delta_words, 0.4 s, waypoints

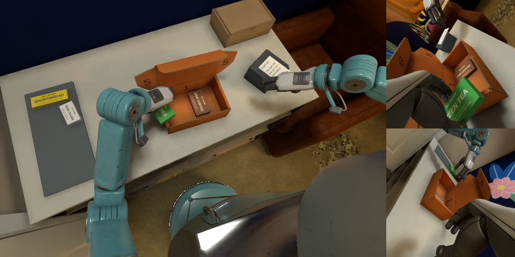R 307 562 334, -7 94 34, -100 -9 5, 35, tips 15 22 124, 21 72 126, 4 72 125. L -65 585 271, -19 96 23, -80 -1 -61, 51, tips 15 -14 124, 21 -79 125, 4 -80 126. Base. Camera 1454, 8 95 32, 100 -8 0

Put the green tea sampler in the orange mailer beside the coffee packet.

R right 0 open 1t500500500i500500500m500500500 L right 75 down 30 away 38 cw 17 close 15t500488499i500507500m500504499 B500500500
